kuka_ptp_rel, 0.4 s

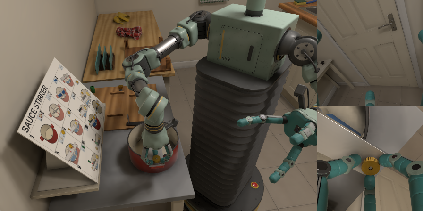R joints 76 13 -78 78 -145 118 151, 549 -34 127, -1 0 -100, 61 79 -1, 31, tips 0 -24 146, 20 12 147, -21 12 147. L joints 19 49 7 139 64 -68 137, 518 288 394, 94 -34 -7, -33 -94 7, 142, tips 0 82 147, 71 -41 147, -71 -41 147. Torso joints 401. Base. Camera 926 350 788, -57 -54 -62, -67 74 -3

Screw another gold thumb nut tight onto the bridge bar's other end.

R: PTP_REL {A1 2.24, A2 0.18, A3 -3.98, A4 -0.32, A5 5.00, A6 -3.99, A7 -20.19}
R: GRIP(34.0)
R: SET_thumb({thumb_x 0.0, thumb_y -1.1, thumb_z 0.0})
R: SET_index({index_x 1.7, index_y 0.2, index_z 0.0})
R: SET_middle({middle_x -1.1, middle_y 1.2, middle_z 0.1})
